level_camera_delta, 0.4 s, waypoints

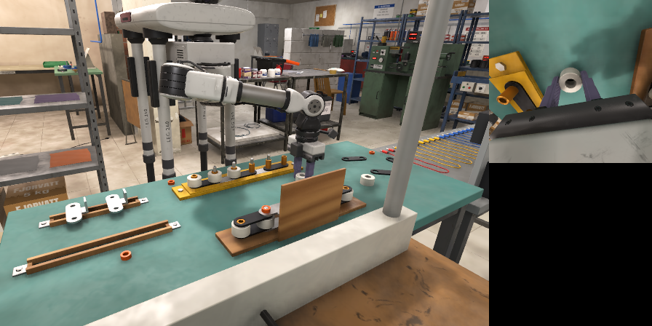R 182 382 820, -1 100 0, 51 0 -86, 39. Base. Camera 399, 1 38 92, 100 -2 0

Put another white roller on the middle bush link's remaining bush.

R496454501500500500490 B500500500
